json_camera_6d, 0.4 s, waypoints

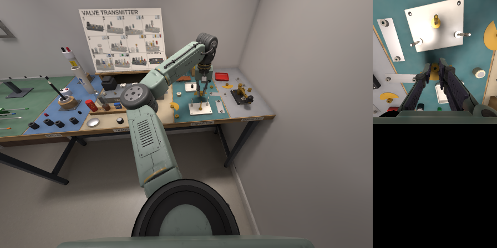R 85 -181 706, 1 60 80, -100 -5 5, 18. Base. Camera 484, 0 -64 -77
{"arm": {"position": [0.085, -0.181, 0.706], "rotation": [-0.067, 0.797, -0.600, -0.998, -0.048, 0.048], "gripper": 0.018}, "base": [0.000, 0.000, 0.000]}

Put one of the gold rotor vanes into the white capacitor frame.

{"arm": {"position": [0.080, -0.168, 0.622], "rotation": [-0.130, 0.807, -0.576, -0.991, -0.098, 0.087], "gripper": 0.000}, "base": [0.000, 0.000, 0.000]}
